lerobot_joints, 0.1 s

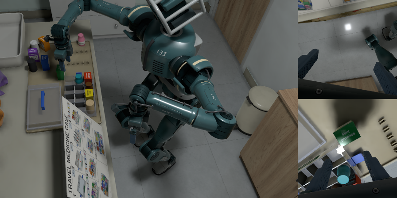R joints 93 63 -88 107 -87 94 -90, 434 -297 923, -1 0 -100, -71 -71 0, 62. L joints 124 62 -106 116 111 -97 7, 381 269 1022, 0 0 -100, -72 -69 0, 110. Torso joints 325. Base. Camera 783 780 2008, -42 -48 -77, -82 57 9
{"right_j1.pos": 92.7, "right_j2.pos": 62.6, "right_j3.pos": -87.7, "right_j4.pos": 107.4, "right_j5.pos": -86.9, "right_j6.pos": 94.3, "right_j7.pos": -90.1, "right_grip.pos": 57, "left_j1.pos": 124.5, "left_j2.pos": 62.0, "left_j3.pos": -105.7, "left_j4.pos": 115.9, "left_j5.pos": 110.7, "left_j6.pos": -96.8, "left_j7.pos": 6.7, "left_grip.pos": 100, "t1.pos": 325.2, "forward.pos": 0.0, "left.pos": 0.0, "turn_left.pos": 0.0}

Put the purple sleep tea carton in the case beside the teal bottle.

{"right_j1.pos": 92.7, "right_j2.pos": 64.4, "right_j3.pos": -88.2, "right_j4.pos": 103.0, "right_j5.pos": -88.0, "right_j6.pos": 94.1, "right_j7.pos": -87.4, "right_grip.pos": 57, "left_j1.pos": 124.4, "left_j2.pos": 62.1, "left_j3.pos": -105.7, "left_j4.pos": 116.0, "left_j5.pos": 110.6, "left_j6.pos": -96.7, "left_j7.pos": 6.7, "left_grip.pos": 100, "t1.pos": 326.1, "forward.pos": 0.0, "left.pos": 0.0, "turn_left.pos": 0.0}
